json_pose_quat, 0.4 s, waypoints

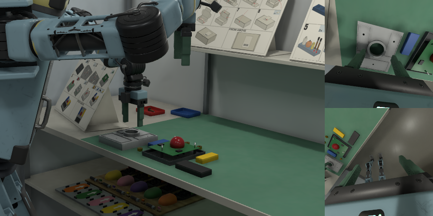R 444 -167 1173, 0 0 -100, 0 -100 0, 110. L 362 364 860, 1 0 -100, 57 -82 0, 73. Base. Camera 211 -1503 1362, 13 96 -23, 99 -13 2
{"right": {"position": [0.444, -0.167, 1.173], "rotation": [0.001, -1.000, 0.000, -0.001], "gripper": 0.110}, "left": {"position": [0.362, 0.364, 0.860], "rotation": [0.000, 0.953, 0.302, 0.004], "gripper": 0.073}, "base": [0.000, 0.000, 0.000]}

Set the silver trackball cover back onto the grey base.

{"right": {"position": [0.445, -0.167, 1.171], "rotation": [0.000, -1.000, 0.000, 0.000]}, "left": {"position": [0.358, 0.370, 0.840], "rotation": [-0.003, 0.952, 0.306, -0.001]}}
